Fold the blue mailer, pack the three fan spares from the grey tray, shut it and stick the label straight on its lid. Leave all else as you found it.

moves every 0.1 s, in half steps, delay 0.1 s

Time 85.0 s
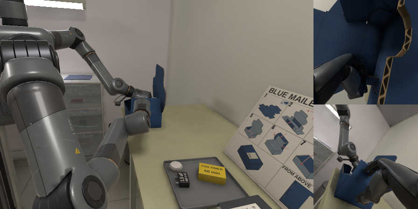C518 R481581454502567574504426567071t516504624i528593624m506590625r487540566e465566315 L491592512543576549410529532000t510464607i524453608m506455564r486457557e387504523

R455502521482550504500
R470492521482546504500i500500501
R483494519480536505500i500498501
R486500518481530507500i500497501
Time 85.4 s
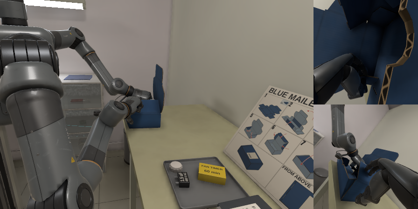C518 R474581457521577561528436571075t516503624i528597624m506591625r487540566e457575321 L490592512543576549410529532000t510464607i524453608m506455564r486457557e387504523

R488502517482530509500i500496501
R488502517482532509500i500495501
R486502518484534508500i500495500
R489504519486534509500i500495500
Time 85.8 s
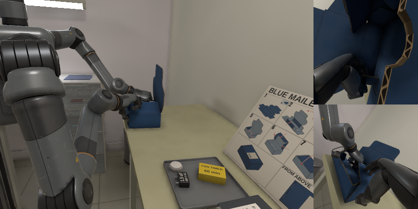C518 R471581459529585545549447569073t516503624i528594625m506591625r487540566e452582334 L491592512542576549410529532000t510464607i524453608m506455564r486457557e387504523

R491504518488534508500i500495500
R491504513492526506500e475514559
R497506508495514503500
hold
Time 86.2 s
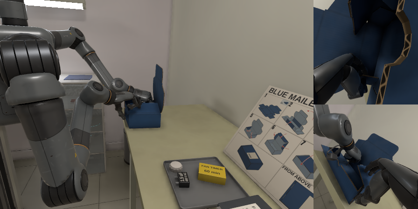C518 R469580462534588533566453559072t516503624i528591625m506591625r487540566e444587349 L491592512543576549410529532000t510464607i524453608m506455564r486457557e387504523

hold
R497510504499510498500
R492512506500520496500
R494510510500520496500i500497500
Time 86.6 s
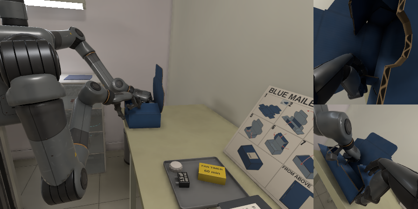C518 R468581462537587531568451554072t516503624i528591624m506591625r487540566e443588351 L491592512542576549410529532000t510464607i524453608m506455564r486457557e387504523

R496508511501516497500
R499506507499508498500
Ri500497501
hold
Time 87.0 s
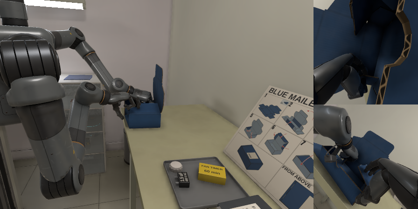C518 R467581463543586528572449546072t516503624i528590624m506591625r487540566e440588356 L491592512543576549410529532000t510464607i524453608m506455564r486457557e387504523

hold
R508506503503486496500t500504500i500495500m500495500 Li499518483
R512508503506476493500i500496500
R512508501504472494500t500504500i500496500m500495500
R509504500502474495500t500499500i500496500m500496500
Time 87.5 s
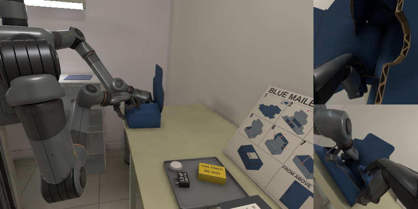C518 R468581463543584534567446551067t517504624i527588625m506587625r487540566e443588351 L491592512543576549410529532000t510464607i524453608m506455564r486457557e387504523

R510504502501476497500i500496500
R511504504500478500500t501500500i500501500m500499500
R508504503499484503500t500508500i500498500m500497499r500500499e527490483
R505504502497492504500
